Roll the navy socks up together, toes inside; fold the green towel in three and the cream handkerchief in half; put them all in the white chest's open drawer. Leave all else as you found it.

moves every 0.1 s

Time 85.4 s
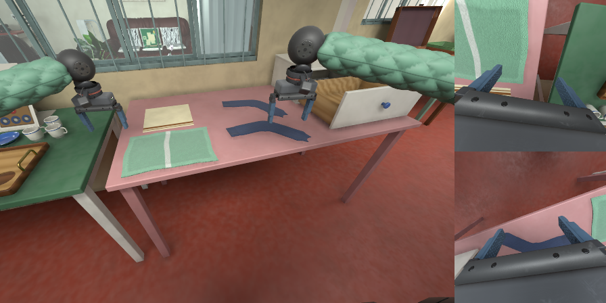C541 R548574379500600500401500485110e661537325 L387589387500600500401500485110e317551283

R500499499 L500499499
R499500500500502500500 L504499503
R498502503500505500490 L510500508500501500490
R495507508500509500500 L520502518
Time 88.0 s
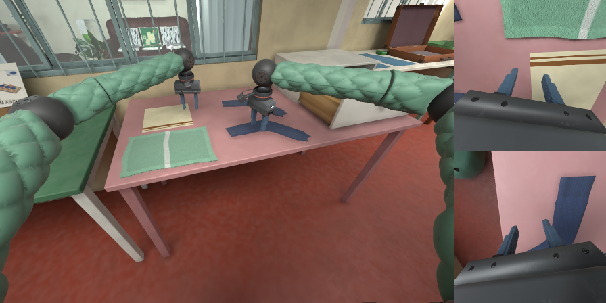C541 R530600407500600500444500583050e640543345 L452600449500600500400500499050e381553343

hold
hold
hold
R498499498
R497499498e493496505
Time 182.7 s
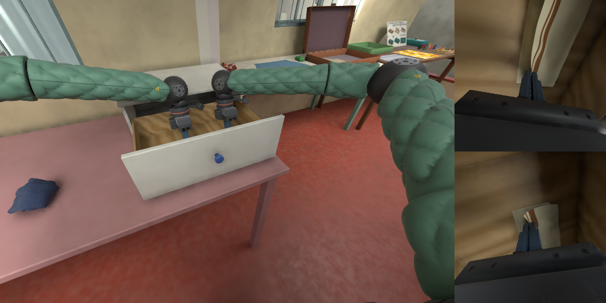C541 R499610403510597477540475412002e608537363 L458610386511597477541475412001e355521324

R497509508 L496509509
R498504504 L498504504
hold
hold
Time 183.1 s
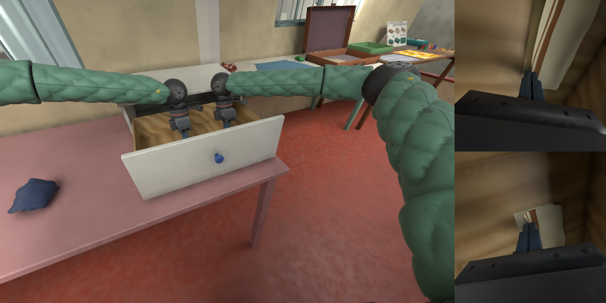C541 R498612405511597477540474412002e606539364 L457612388511597477540475412001e355524324

hold
R500499499
hold
hold
R500499499
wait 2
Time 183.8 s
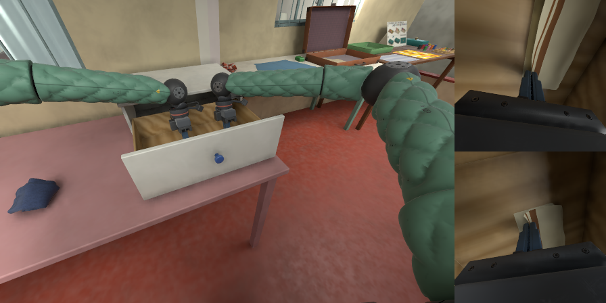C541 R498612405511597477540474412002e606539364 L457612388511597477540475412001e355524325

hold
R500498500 L500499500
R500498501
R499498503501499500500 L500499500
R498498503 L500498501501501501500
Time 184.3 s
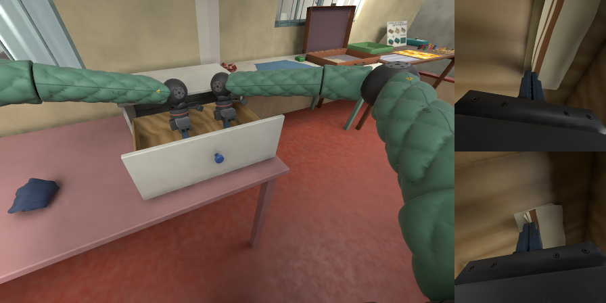C541 R498612406511597478541475412002e605539364 L457612388511597477540475412001e355524325

R498498504502500501500 L499498501
R498498503502500501513 L499498501502500501527
R499498502502500501500
R499496501502500501518 L500497500502500501500
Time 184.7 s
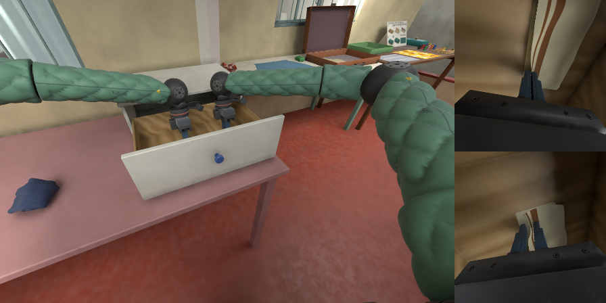C541 R497612407509598480541478411025e605539365 L457612389509597479540477411001e356523325

R500493501502500501500 L500493500502500501500
R500488501503500501500 L500487501503500502500
R499480501505500502500e500491499 L499479501505500502500
R499472500507500503500 L499472500507500503500e503483497
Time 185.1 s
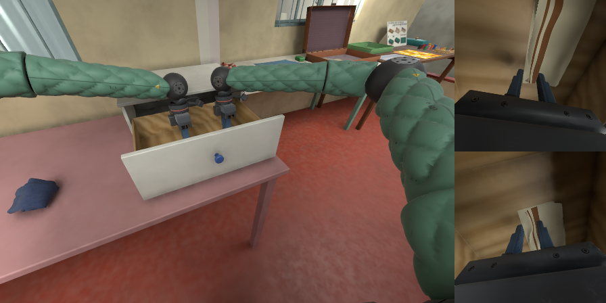C541 R497606408507599485541484410028e607536363 L456606389507599485541483410028e356520323

R500463499507500503500 L500463499507500503500e503478495
R501456497506500503500 L501456498506500503500
R502450496505500503500 L502450496505500503500
R502447494504500502500e505480494 L502448494505500502500
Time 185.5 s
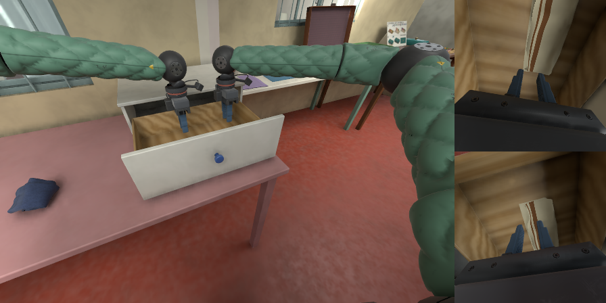C541 R497588407503600494542493409028e611528361 L457588389502600493541493409028e355508320

R502444493504500502500e503477494 L503444493504500502500
R502444492504500501500e502478494 L503444492503500501500
R503450492503500501500e501482495 L503449492502500501500
R503456493502500501500e500485496 L502456493502500501500
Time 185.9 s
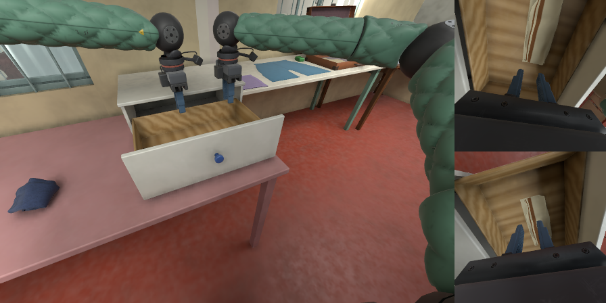C541 R498567405501600499542499409028e614518357 L458567386501600498542498409028e355498314

R502469495501500501500 L501469495502500501500
R501480497 L501481497
R500489499 L501490498
L500495499
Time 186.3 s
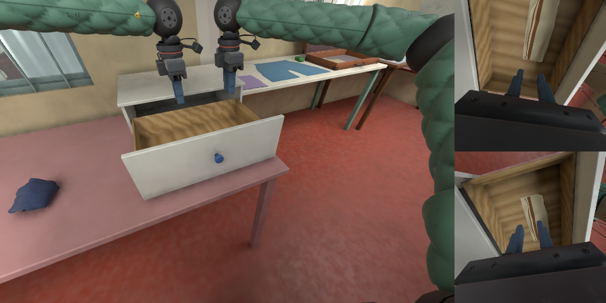C541 R499560404500600499542499409028e615514356 L458560385500600499542499409028e356494312

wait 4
R500498498 L500499499
hold
hold
hold
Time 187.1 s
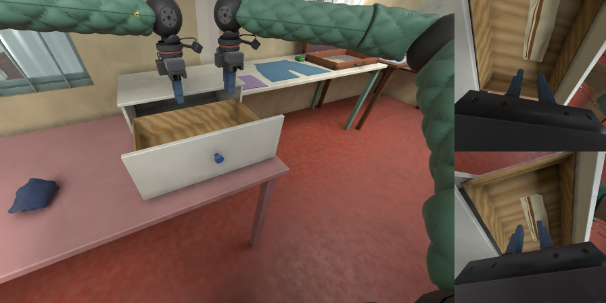C541 R499560404500600499542499409028e615514356 L458560385500600499542499409028e356493312

B500501501
B500506504
B500513508
B500521513
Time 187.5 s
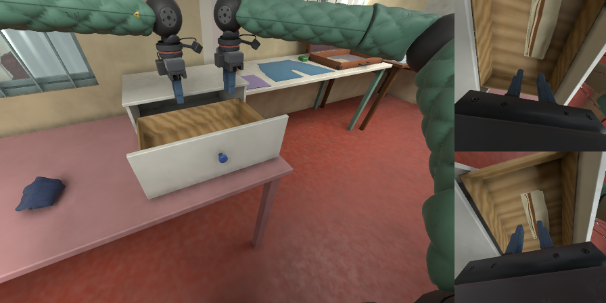C541 R498560404500600499542499409028e615514355 L458560385500600499542499409028e356493313

B500528518
B500535522
B500542526
B500547530
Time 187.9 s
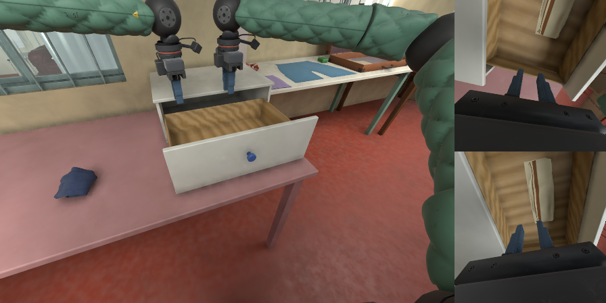C541 R498560404500600499542499409028e618514355 L458560385500600499542499409028e358494313

B499552534
B499559538
B499562540
B499566543
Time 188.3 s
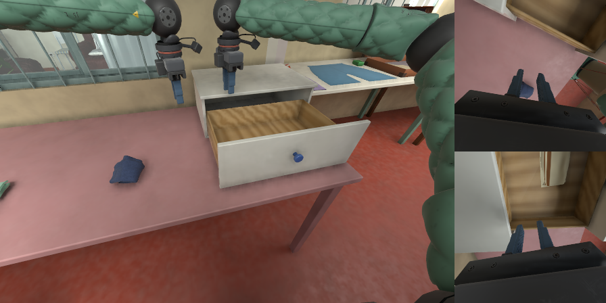C541 R499560403500600499542499409028e620514354 L458560385500600499542499409028e360493314

B498569545
B498571546
B498571546
B498571547
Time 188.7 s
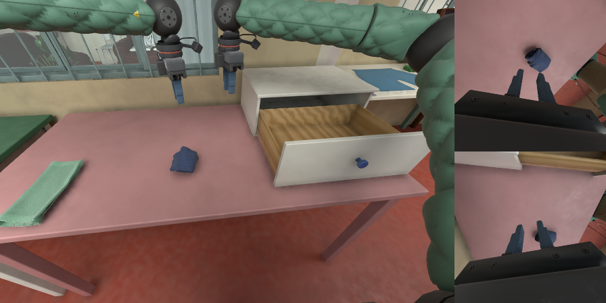C541 R499560403500600499542499409028e621514354 L458560385500600499542499409028e361493315

B498571546
B498570545
B498570545
B499565542
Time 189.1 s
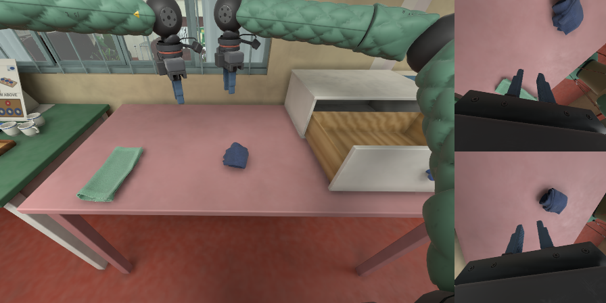C541 R499560403501600499542499409028e621514354 L459560385501600499542499409028e361493315

B499563541
B499559538
B499552534
B499549532
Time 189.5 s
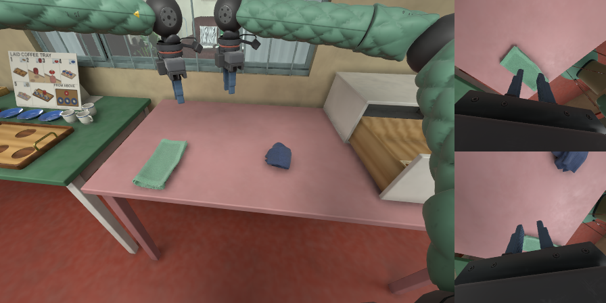C541 R499560404501600499542499409028e620514354 L459560385501600499542499409028e360493314

B500542527
B500536523
B500529519
B500522514
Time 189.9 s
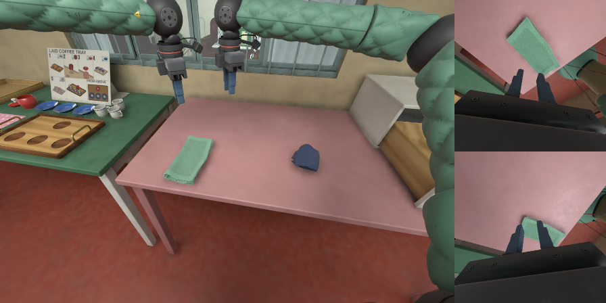C541 R499560404501600499542499409028e618514355 L459560385501600499542499409028e358493313

B500514509
hold
hold
hold
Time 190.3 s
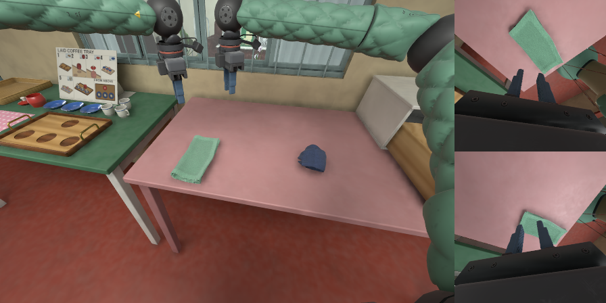C541 R499560404500600499542499409028e616514355 L459560385500600499542499409028e356493313

hold
hold
R495504499499503500500 L499505494501503500500
R491512501499507500508 L500512487502507500507
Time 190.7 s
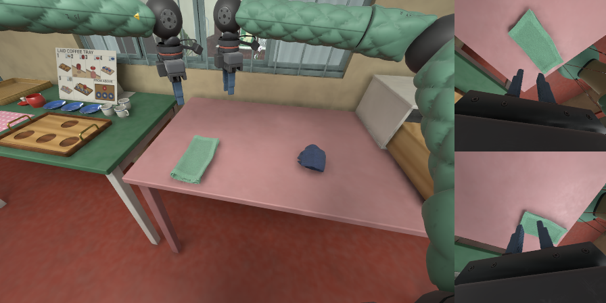C541 R498561404500600498539498408028e615514356 L459561384500600500539500408028e355494312

R485523503498512500500 L500523479503512500500
R478532504496517499515 L500532471504517500515
R472543505495522499500e469519518 L500542463505522500500e484522497
R467550506494526499508e465521519 L500549457506526501507e482524496
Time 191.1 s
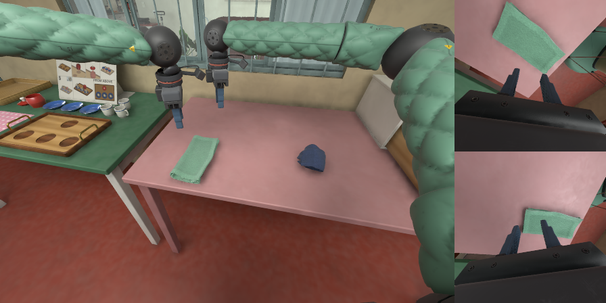C541 R489576406500600493514493401051e607519361 L459576372501600506514506401050e349500310

R467551505495527500500e466525518 L500550457507526501500e483526497
R469551505495526500504e467528517 L501552457506526500505e484529499
R475547505496521500500e472528514 L501547465505521500500e488528501
R481544504497516500500e477527511 L501544473503516500500e494527505
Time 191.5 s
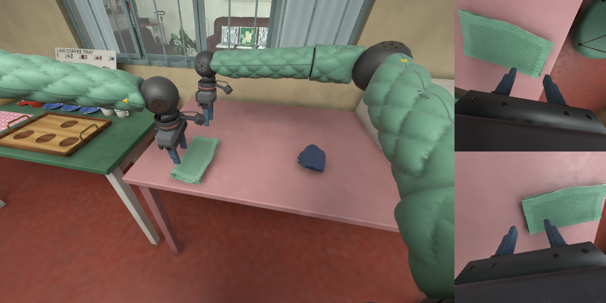C541 R477597409497599486481485403055e596528367 L459597357503599514481515403055e343509308

R489538502498510500500e484525508 L501538483502510500500e498524507
R495530501499505500500e488520506 L501530491501505500500
R499520499 L501520496
R500512499 L501512498
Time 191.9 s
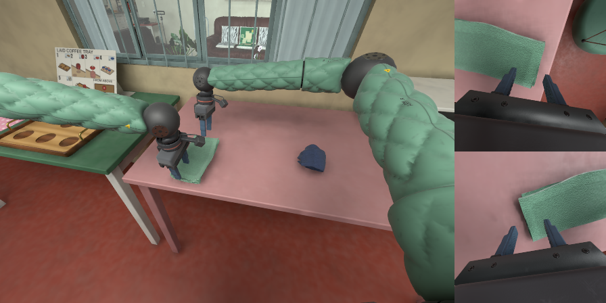C541 R474609409497599484474484405055e592535369 L459609353504599515474516405055e342516310

R501504499501500501500
L501501499
hold
hold
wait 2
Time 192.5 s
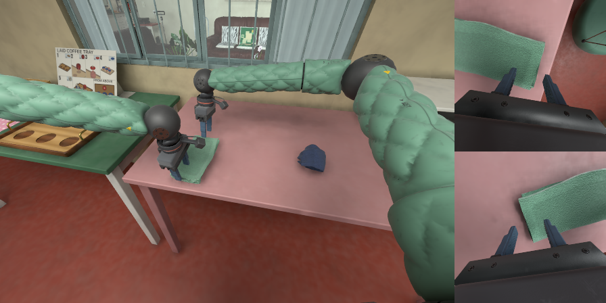C541 R474610409496599485474484405055e592536369 L459610353504599515474516405055e342517310

hold
hold
R500499500
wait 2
R501498499
R501500498 L501500499
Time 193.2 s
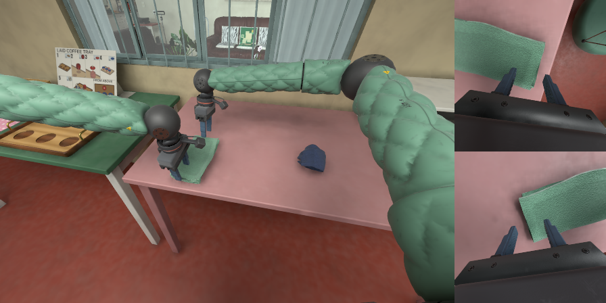C541 R474610409496599485474484405055e592536369 L459610353504599515474516405055e342517311

R501503497 L501504499
R500509496 L502510499
R500515494 L503515499
R500517493500499500500 L503516499
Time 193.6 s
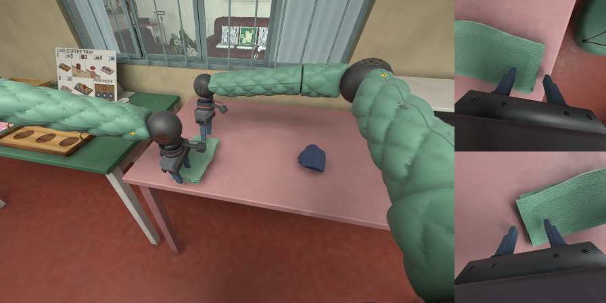C541 R474615408496599485474484405055e592538369 L460615353504599515474516405055e343519312

R501514494 L503514500
R500508495499500500487 L502509501502500500487
R500503494497500501500 L502503502504500499500
R499500493495500502469e495508502 L502500504505500499469e502502502
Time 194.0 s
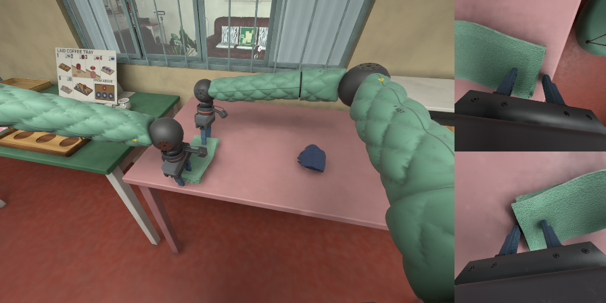C541 R474618406496598483475482405044e592541369 L460618354505598517474518405052e343522313

R499500492494500502500 L503500507506500498500
R499499492493500502490 L503499507506500498490
R499500491493500501490 L503499507506500498490
R499500492494500501492 L503499506506500499490
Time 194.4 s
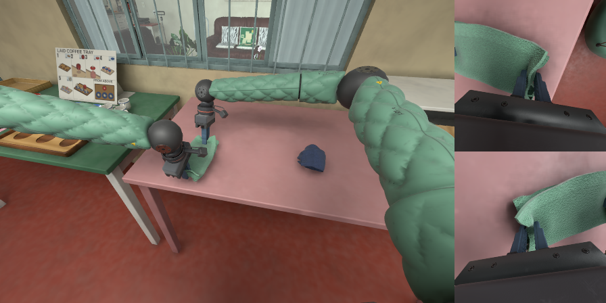C541 R473618403493596473475472407013e592543370 L461618357508596527475528407015e342522313

R499500493496500501492 L502500505505500499492
R500500495497500501494 L501500503503500500493
R500500497499500501494 L501500501501499500493
R500500499500500500494 L501500500500499500494
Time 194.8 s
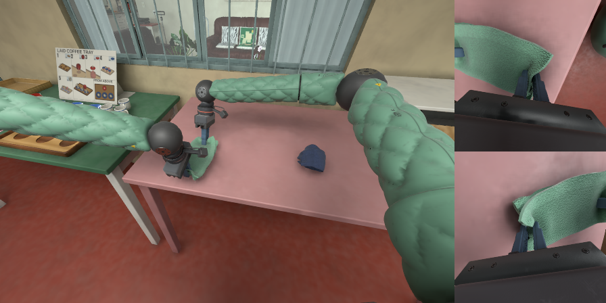C541 R473618402492595470476469408012e592545370 L461618358508595530476531408012e342523313

L500500499500500500494
hold
hold
R501500499 L500501499499500500495
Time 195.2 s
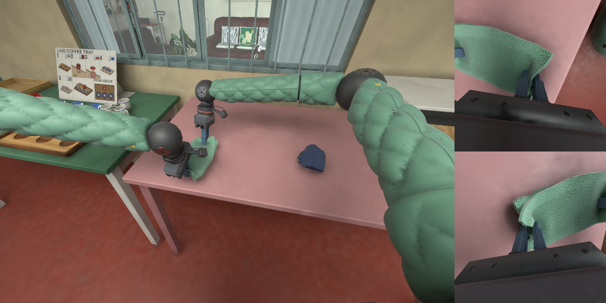C541 R473618402493595470476469408012e592544370 L461618358508595531475532408007e342523313

L500501499499500500495
hold
hold
R501497499501500500500 L500497499499499501500
R501492500502500500500 L500492498498500501500
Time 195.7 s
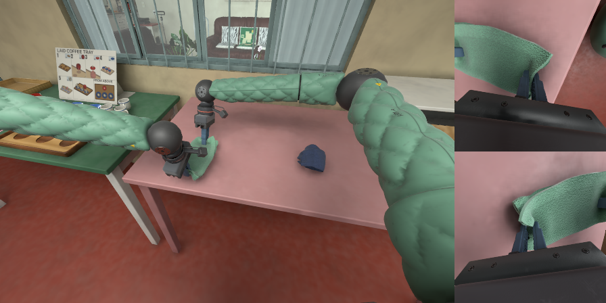C541 R473618402492595470476469408012e592544370 L461617358508595530475531408007e342523313

R501484501504500499500 L500485498496500502500
R502477501505500498500e496486500 L500478497494500502500e504486500
R503469501506502498500e498480499 L500469497493501502500e504482498
R506465502507504498500e502479497 L500465498493503502500e502482496
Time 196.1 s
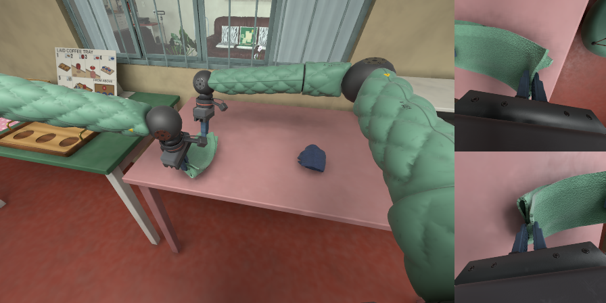C541 R473608402494597478474477406012e593538369 L461608357506597522474522406007e343517311

R511463502506506498500e507480496 L499464501494507502500e501485495
R515463501505510498500e512481494 L499463504495510502500e501487495
R520463500504514499500e517482492 L499463508496514502500e500489496
R523463499503516499500e520483490 L499463510497517501500e500492496
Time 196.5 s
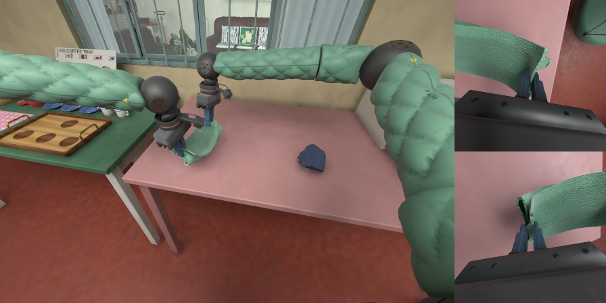C541 R480593403494599486459485410012e600528365 L460593360507599514458516410007e343510308

R526462499501518499500e521483489 L499462512498518501500e500493497
R525462497501519499500e521484489 L499462513499518501500e501495498
R525461497501519500500e521484488 L499462514499519501500e502495500
R524462495500518500500e520486488 L500463515500519500500e503497502
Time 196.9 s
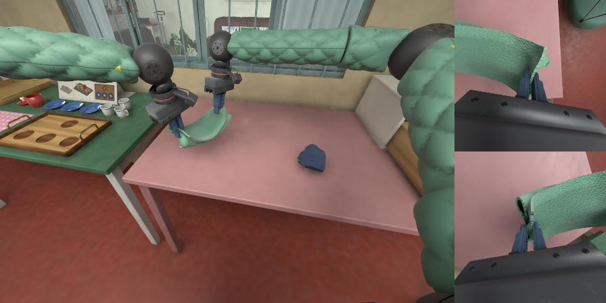C541 R490578402491599489437486424012e610519360 L460578366509599511437514424007e342506306

R524461495499519500500e519485487 L500462516500519500500e505497504
R523462494500519500500e517485487 L501462517500519500500e506497505
R521464493500518500500e516486487 L502464516500519501500e509497508
R520462493500518500500 L503463517500519500500e510497509
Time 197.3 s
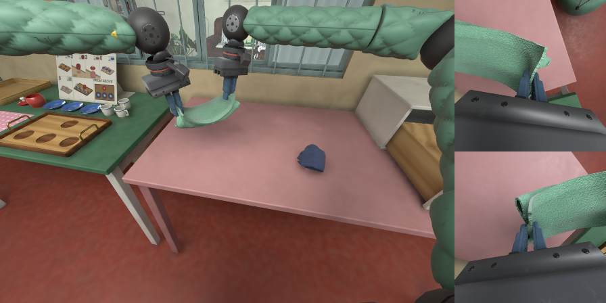C541 R499563400488599492419486443012e619512353 L460563373511599508419514443007e343503306

R518467493500516500500 L503467515500517500500
R515472494500514500500 L502472513500514500500
R511480496500510500500 L501480510500510500500
R506486497500506499500 L500487506500506501500
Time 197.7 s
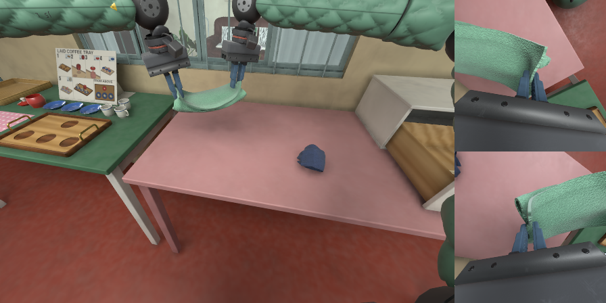C541 R504553399487599494410486459012e625507348 L461553379513599505410514458007e346502308

R503493498 L500493502
L500496500501501500500
R500499498500500500500
L499499498500501500500
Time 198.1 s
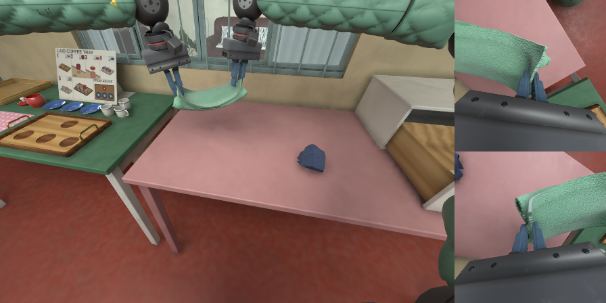C541 R505552398487599494409486460012e626506347 L461552379513599506410514460007e347501309

hold
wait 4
R499498499 L498499499
hold
hold
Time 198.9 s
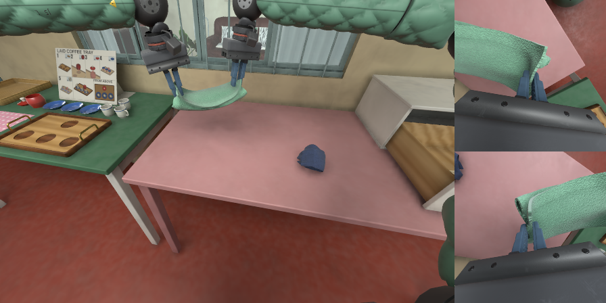C541 R505552398487599494410486460012e625506347 L460553379513599505409514460007e346502308

hold
L500498498
B500497498
B500491495
B499484490
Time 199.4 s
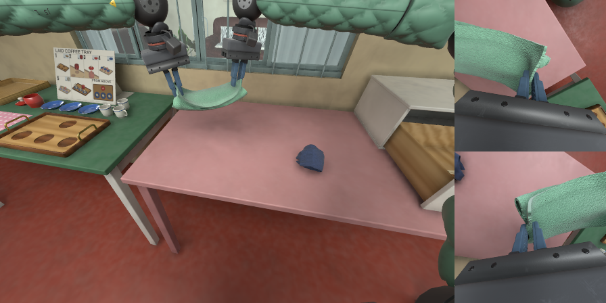C541 R505552398488599494409487460012e626506347 L461552379513599506409514460007e347502308

B499477485
B499470481
B498463477
B497458473
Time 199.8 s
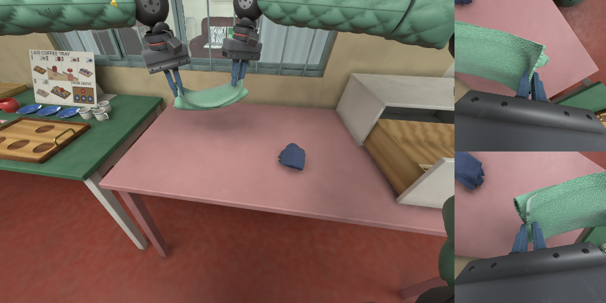C541 R505552398488599494409486460012e626506347 L461552379513599505409514460007e347501309

B497452469
B497446466
B497443464
B496440461
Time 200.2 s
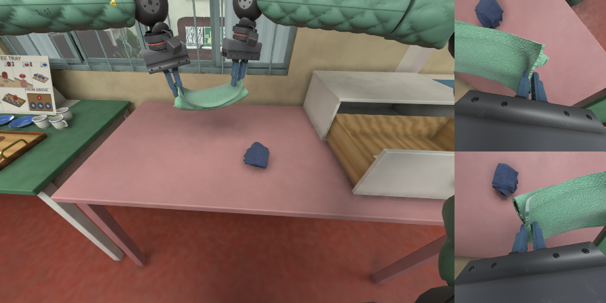C541 R505552398488599494409486460011e626506347 L461552379513599506409514460007e347502308

B495436458
B495433456
B495431455
R502499499 B495431455
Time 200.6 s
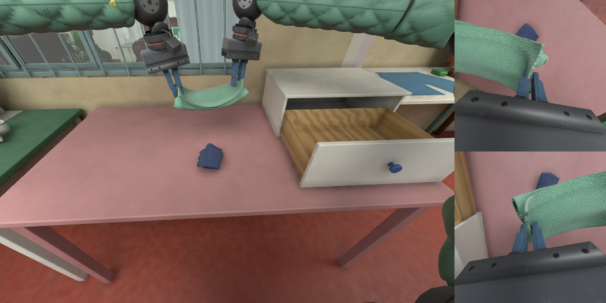C541 R505552398488599494410486460011e626506347 L460552378513599506409514460007e347502308

B495431456
B495430455
B496432456
B496435458
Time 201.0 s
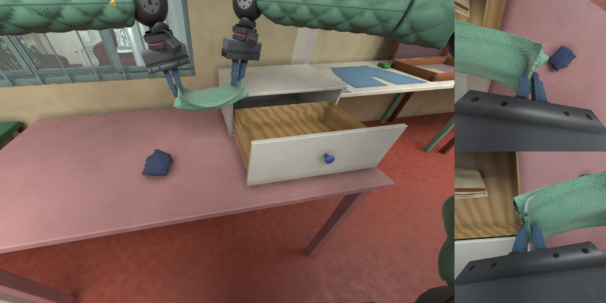C541 R505552398487599494410486460011e625506347 L460552378513599505409514460007e346502308

B496437459
B496440462
B496446465
B497450468
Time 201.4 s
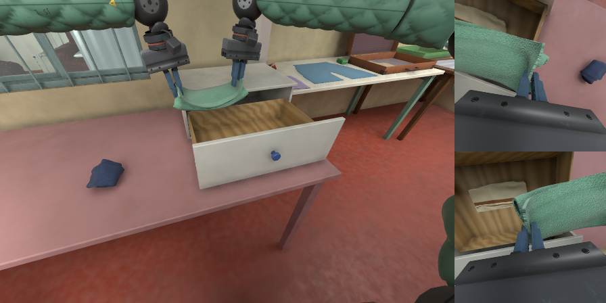C541 R504552398487599494410486460007e625506347 L460552378513599505409514460007e345502308

B497454471
B498461475
B498466478
B499473482
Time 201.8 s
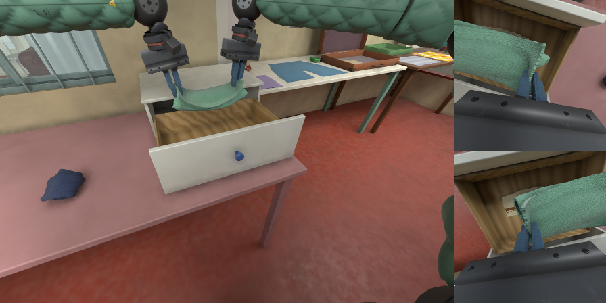C541 R504552398487599494410486460007e625506347 L460552379513599505409514460007e345502308

B499481487
B499487491
hold
hold
